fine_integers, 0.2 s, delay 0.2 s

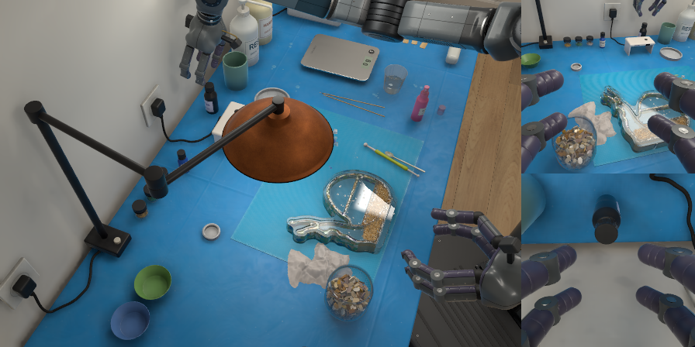R 661 -719 159, 17 -17 -97, 70 71 0, 54, tips 22 -37 176, 22 36 176, -22 36 176, -22 -36 176. L 475 22 294, 43 -83 -35, -88 -48 5, 80, tips 22 50 176, 22 -49 176, -22 -49 176, -22 49 176. Camera 886 297 1054, -21 -56 -80, -93 38 -2
66068,-71930,15854,11072,26981,-1348,5373,2211,-3674,17584,2211,3619,17612,-2211,3622,17612,-2211,-3622,17611,47477,2177,29404,18854,-10742,12635,7970,2211,4964,17583,2211,-4926,17581,-2211,-4926,17581,-2211,4927,17581

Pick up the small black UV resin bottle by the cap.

66048,-72239,12675,11067,26983,-1346,3812,2211,-2681,17384,2211,2222,17311,-2211,2224,17311,-2211,-2223,17311,47470,2203,29416,18851,-10740,12637,8021,2211,5020,17629,2211,-4936,17611,-2211,-4936,17611,-2211,4937,17611
